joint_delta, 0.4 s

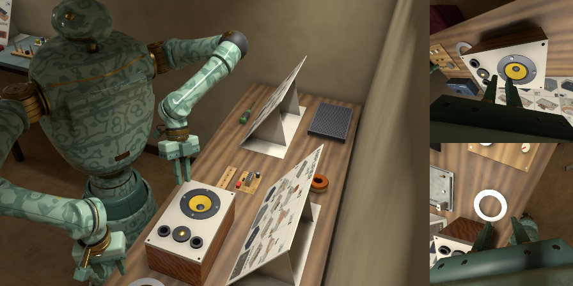R joints 99 43 -92 79 -118 100 39, 590 -268 164, 3 9 -100, -55 -83 -9, 41. L joints 124 23 -112 115 -119 69 -104, 495 26 221, 39 -20 -90, 6 98 -19, 18. Torso joints 272. Base. Camera 1134 -411 963, -59 52 -62, 66 75 0

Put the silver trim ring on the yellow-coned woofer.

R416422458371494416324497 B500500500
